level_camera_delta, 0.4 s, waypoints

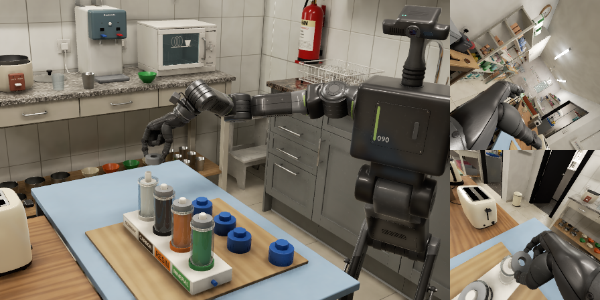R -185 544 1396, -17 93 -31, -88 1 48, 27, tips 15 17 124, 15 74 125, 7 45 63, -10 42 56, -22 42 51. L 495 373 958, -96 -16 22, 21 5 98, 96, tips 15 12 123, 21 -106 124, 4 -106 125, -13 -107 122, -28 -104 102. Base. Camera 1610, 1 35 94, 100 -4 0

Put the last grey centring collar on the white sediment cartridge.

R484515481500499501485t502525494i503474493m500500500r500500500l500500500 L500500500500500500500 B501500500
